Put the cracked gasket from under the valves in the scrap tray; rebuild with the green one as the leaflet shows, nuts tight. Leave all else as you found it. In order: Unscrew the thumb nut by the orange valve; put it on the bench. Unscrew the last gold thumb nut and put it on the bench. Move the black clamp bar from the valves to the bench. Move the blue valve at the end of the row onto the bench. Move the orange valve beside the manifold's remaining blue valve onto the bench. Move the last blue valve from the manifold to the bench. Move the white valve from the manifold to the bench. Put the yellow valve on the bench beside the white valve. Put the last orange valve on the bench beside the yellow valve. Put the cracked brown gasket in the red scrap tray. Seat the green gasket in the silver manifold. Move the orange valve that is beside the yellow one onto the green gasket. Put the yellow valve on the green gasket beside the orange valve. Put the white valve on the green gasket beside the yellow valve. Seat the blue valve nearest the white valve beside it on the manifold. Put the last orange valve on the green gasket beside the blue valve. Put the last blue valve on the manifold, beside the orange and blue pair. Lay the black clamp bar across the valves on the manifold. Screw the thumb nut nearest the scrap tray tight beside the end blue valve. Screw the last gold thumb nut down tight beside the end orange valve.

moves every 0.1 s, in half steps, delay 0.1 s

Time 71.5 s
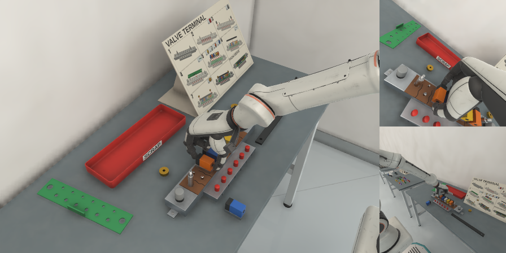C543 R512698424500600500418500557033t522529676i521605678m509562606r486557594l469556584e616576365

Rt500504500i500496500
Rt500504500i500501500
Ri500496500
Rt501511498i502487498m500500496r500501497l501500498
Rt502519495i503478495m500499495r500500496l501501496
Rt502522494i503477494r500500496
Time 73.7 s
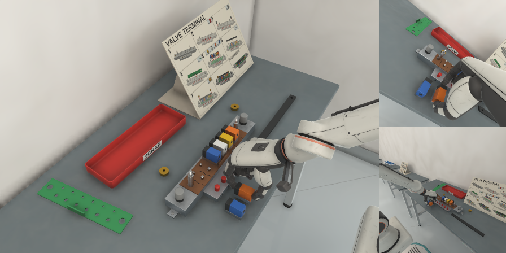C543 R538704401500600500418500557028t521534676i522601678m509564589r486561580l469559572e639573351

R501506499
hold
Rt503523495r499501499
Rt502518496i501482496
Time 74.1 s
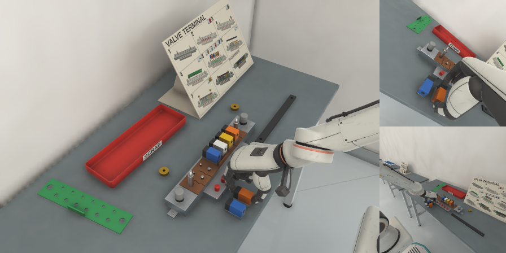C543 R538707400500600500418500557028t521534676i522601678m509564589r486561580l469559572e637573352

Rt501506499i500494499r500500499
Rt500499500i500501500r501499500
Rt500499500i501501500
Rt500498500i501502500
Rt500498500
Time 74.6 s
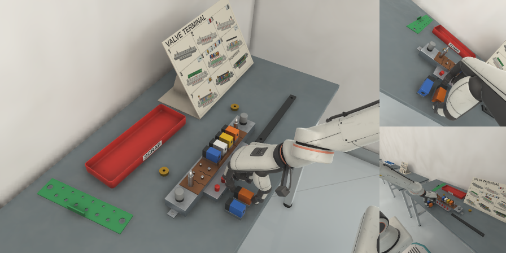C543 R539707400500600500418500557031t522531676i522603678m509564589r487560580l469559572e637573352

Rt500494500i500505500m500499503r500500502l500499502
Rt500492500i499507500m500499508r499499505
Rm500499508l501497507
Rm500500509r500498509l501498505
Rm500500508l502497505
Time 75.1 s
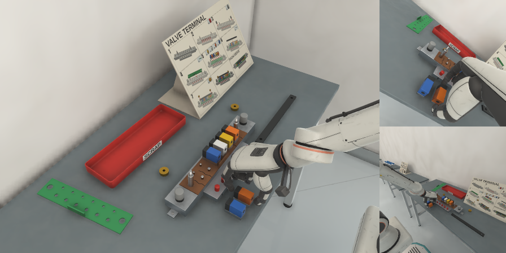C543 R539707400500600500418500557041t522524676i522610678m509563596r486559584l469558575e637573352

Rm500499507r500499507l501498504
R500496500l501499504
R501482501m500499502r499500503
R501464501l500500502
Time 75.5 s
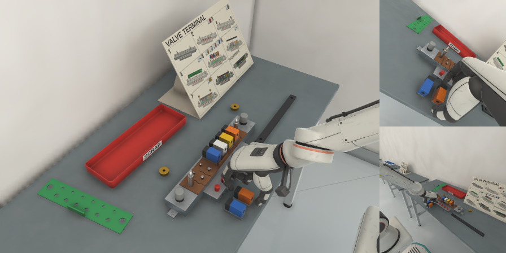C543 R538707400500600500418500557042t522523676i522610678m509562604r486557592l470555582e637573352

R500444500l500501502
R499434501
R485444511
R468460527
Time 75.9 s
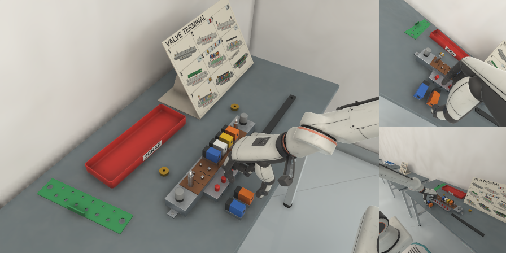C543 R538696401500600500418500557042t522523676i522610678m509561605r485557594l470555584e645574348

R447480546
R432490560
R428496566
R433498572
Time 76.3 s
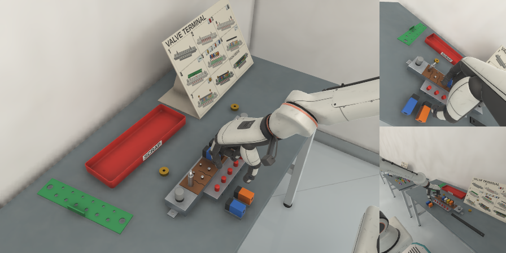C543 R528691409501600499418501557042t522523676i522610678m509561605r485557594l470556585e636573353

R452500577
R473502580
R493510563
R505522544
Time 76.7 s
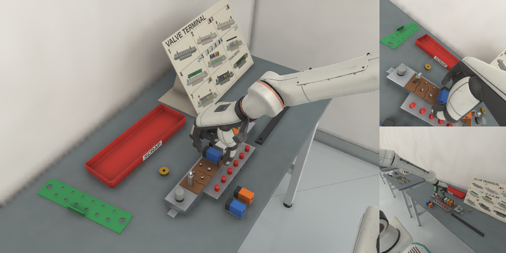C543 R516691425502600499418502556042t522523676i522610678m509561605r485557594l470556585e621575363

R508532523
R504534507503500503500
R503522500
hold
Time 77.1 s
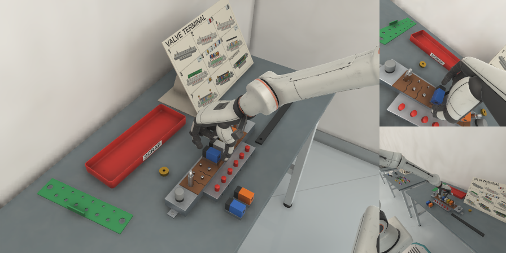C543 R517697431500600499417501556042t522523676i522610678m509561605r485557594l470556585e617576367

hold
hold
Rt500503500i500498500
Rt500506500i500496500
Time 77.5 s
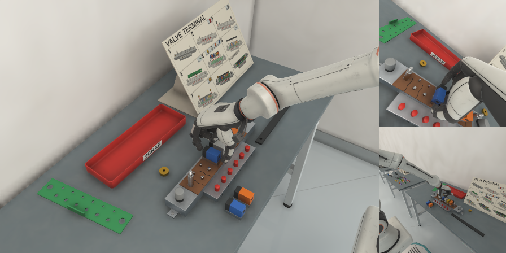C543 R517698431500600500417500557042t522523676i522610678m509561605r485557594l470556585e617576367

Ri500496500
Rt500505500i500495500
Rt500504500i500496500
Ri500496500
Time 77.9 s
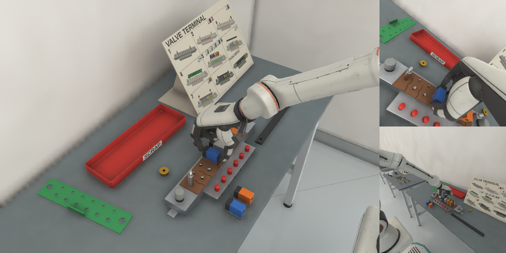C543 R517698431500600500417500557033t522529676i522605678m509561605r485557594l470556585e617576367

Rt500503500i500496500
Rt500503500i500496500
Rt500499500i499500500
Rt500508499i500492499m500500498r500500498l501500498
Rt501517497i502483497m500500496r500500496l501500496
Rt502523495i503477495m500500495r500500496
R501496499m500500495r500500496l501501496
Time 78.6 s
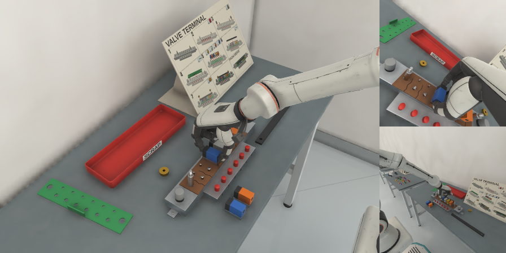C543 R517698431500600500418500557028t522532676i521601678m509561603r486557592l470556583e617576367

R501484499t502524494i503476494m500500495r500500496l501501496
R504472499m500500496r500501496
R517464489m500500496r500501496l500501497
R533464477m500500496r500501496l500501497
